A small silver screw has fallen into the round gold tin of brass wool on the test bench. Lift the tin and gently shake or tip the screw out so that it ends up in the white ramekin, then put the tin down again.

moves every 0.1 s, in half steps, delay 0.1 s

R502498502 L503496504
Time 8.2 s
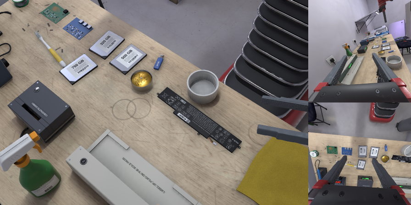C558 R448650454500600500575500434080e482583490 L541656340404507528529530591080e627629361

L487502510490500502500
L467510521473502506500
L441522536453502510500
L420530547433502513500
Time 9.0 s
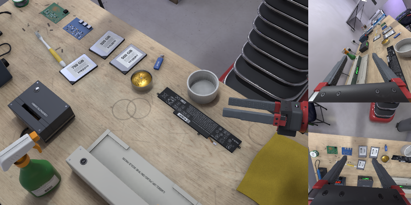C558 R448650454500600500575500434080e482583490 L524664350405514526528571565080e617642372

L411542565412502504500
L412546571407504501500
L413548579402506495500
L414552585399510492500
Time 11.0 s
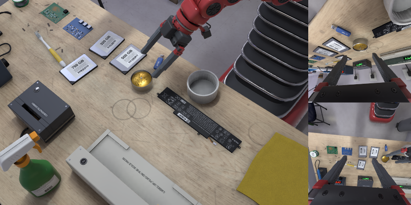C558 R448651454500600500575500434080e482583490 L481696404437574477535500406080e569659438

hold
hold
hold
L506496501
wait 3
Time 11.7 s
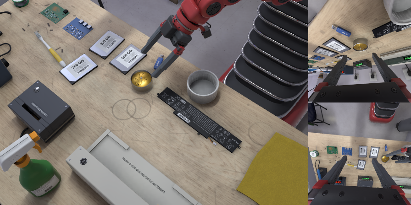C558 R448651454500600500575500434080e482583490 L481696404437574477535500406080e569659438

L502500500
L495508493
L486520486500500498500
L477538481
L469552483
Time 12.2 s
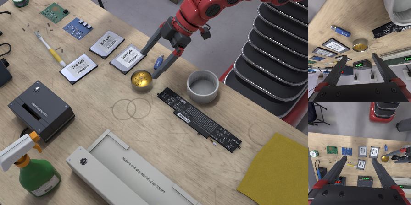C558 R448650454500600500575500434080e482583490 L480698403437574477535500406080e567659437

L471558484
L474552488
L485544492
L489530496
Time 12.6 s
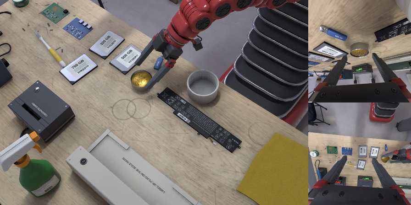C558 R448651454500600500575500434080e482583490 L475706401438575477535500406080e564659435

L495516497
hold
L502500500
L502500500500500500466
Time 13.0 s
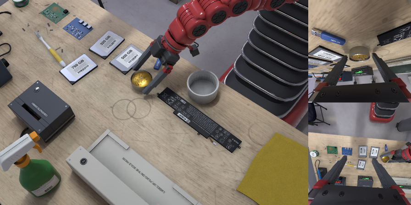C558 R448651454500600500575500434080e482583490 L473710400437574476535500406080e563660435

hold
hold
hold
hold
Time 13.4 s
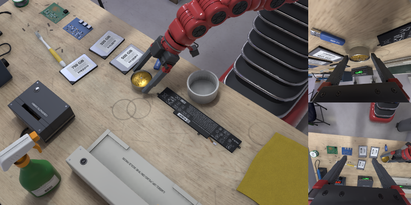C558 R448651454500600500575500434080e482583490 L473711400437574476535500406062e563660435

hold
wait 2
L506474501
L512450498
L529420493
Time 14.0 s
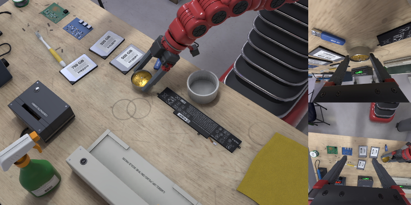C558 R448651454500600500575500434080e482583490 L474710400438575477535500406062e563660435

L552404486498500502500
L586418478496504499500
L611442470491508497500
L624466466485516494500
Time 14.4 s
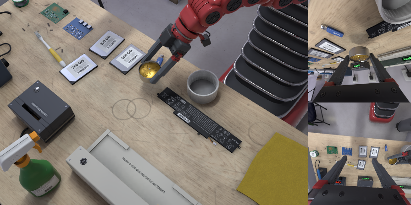C558 R448651454500600500575500434080e482583490 L483697398437574476534499406062e568659434

L634484462478520491500
L636492462476522492500
L634498466478520491500
L621500469485516492500
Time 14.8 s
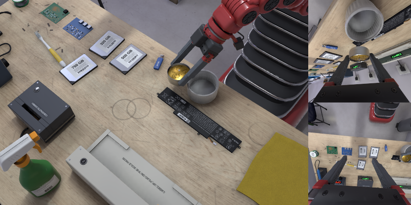C558 R448651454500600500575500434080e482583490 L503694392438574474524487404062e584663431

L601502476489510496500
L566500483
L537502492498502498500
hold
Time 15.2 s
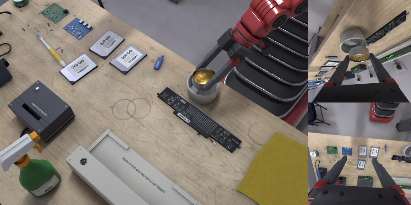C558 R448650454500600500575500434080e482583490 L518694388438574474519481404062e598666429

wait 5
L504496499
hold
hold
hold
